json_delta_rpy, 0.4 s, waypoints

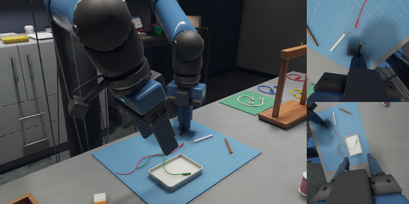R 608 -349 925, 11 39 -91, 96 -28 -1, 57. L 508 -103 815, 1 0 -100, -96 -28 -1, 4. Base. Camera 870 -680 1169, -59 71 -39, 77 64 0

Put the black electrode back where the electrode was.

{"right": {"position": {"x": 1.0, "y": -0.3, "z": 0.7}, "rotation": {"roll": 0.2, "pitch": -0.2, "yaw": 0.6}}, "left": {"position": {"x": -0.2, "y": 0.1, "z": 0.0}, "rotation": {"roll": 0.3, "pitch": 0.2, "yaw": 0.5}, "grip": 0.20}, "base": {"forward": -0.1, "left": 0.0, "turn_left": 0.0}}
